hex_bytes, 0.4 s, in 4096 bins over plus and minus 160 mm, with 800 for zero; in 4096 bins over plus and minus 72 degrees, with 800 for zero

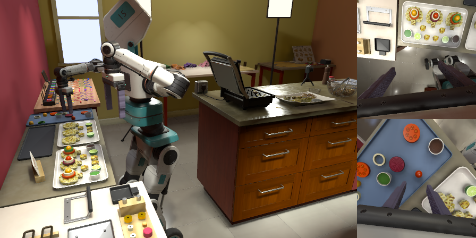R -734 574 1736, 3 100 3, 83 -1 -56, 61. L -269 371 1122, 0 100 0, -57 0 82, 128. Base. Camera 648, 0 34 94, 100 0 0

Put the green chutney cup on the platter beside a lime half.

8033C38428017D880186F800800800800800800000800800800
